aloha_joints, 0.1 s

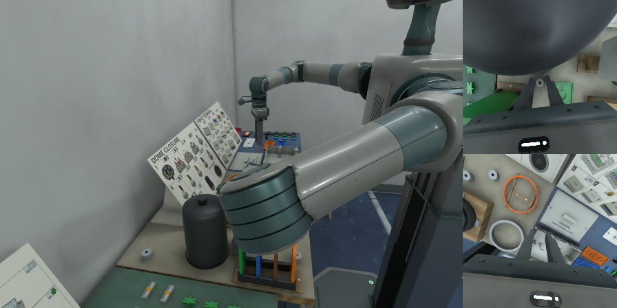R joints 89 59 -94 122 -93 86 44, 504 -303 168, 0 0 -100, 34 -94 0, 30. L joints 83 44 -115 125 -128 71 -76, 511 223 15, 24 5 -97, 23 -97 0, 29. Torso joints 741. Base. Camera 373 785 601, 22 -88 -41, -97 -22 -4
[1.444, 0.770, -2.011, 2.174, -2.229, 1.245, -1.323, 0.23, 1.559, 1.024, -1.638, 2.132, -1.623, 1.506, 0.765, 0.23, 0.741, 0.000, 0.000, 0.000]

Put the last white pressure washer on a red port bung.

[1.445, 0.768, -2.010, 2.174, -2.227, 1.246, -1.323, 0.07, 1.559, 1.024, -1.638, 2.131, -1.623, 1.506, 0.765, 0.23, 0.741, 0.000, 0.000, 0.000]
